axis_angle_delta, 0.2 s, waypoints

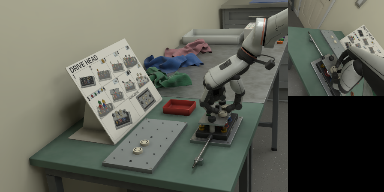R 381 -321 76, 2 -14 -99, 99 13 0, 10, tips 25 44 155, 26 86 157, 9 64 89, -15 61 79, -31 60 72. Base. Camera 444 875 599, 15 -93 -35, -99 -12 -9

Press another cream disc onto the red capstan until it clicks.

position: 0.0 0.0 0.0; gripper: 0.0; thumb: 0.2 1.1 -0.5; index: 0.1 -1.0 -0.5; middle: 0.0 0.0 0.0; ring: 0.0 0.0 -0.1; little: 0.0 0.1 -0.1
base: 0.0 0.0 0.0
